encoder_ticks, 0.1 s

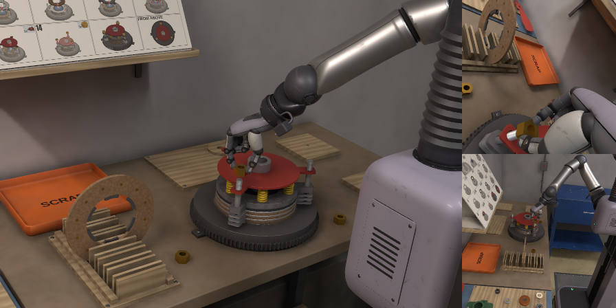R joints 147 28 27 118 -83 -19 47, 484 -57 167, 1 1 -100, 87 49 1, 10, tips 13 23 104, 13 54 105, 6 37 53, -8 36 47. Torso joints 781. Base. Camera -341 631 676, 71 -57 -41, -60 -80 8
3718,2365,2359,3388,1099,1831,2585,10,13,23,104,13,54,105,6,37,53,-8,36,47,781,0,0,2048

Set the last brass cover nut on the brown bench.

3719,2364,2358,3389,1098,1831,2586,0,14,40,99,16,36,99,6,37,53,-8,36,46,781,0,0,2048
